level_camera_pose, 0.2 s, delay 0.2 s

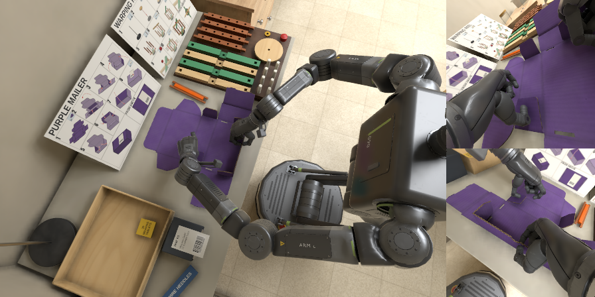R 73 960 332, 10 92 -37, -98 16 13, 0, tips 18 36 105, 20 51 106, 7 46 62, -11 44 56, -22 42 51. L -117 980 322, -2 99 17, 12 17 -98, 28, tips 16 -17 107, 16 -77 108, 6 -43 74, -10 -40 66, -21 -39 60. Base. Camera 999, 0 95 31, 100 0 0
R518740333510592463402516513000t500500500i500500500m500500500r500500500l500500500 L471745331498599517512517402028t500500500i500500500m500500500r500500500l500500500 B500500500

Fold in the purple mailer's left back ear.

R519742333511592464402517514000t502522486i503485490m500500501r500499501 L470736328498598517512518402028t499500500
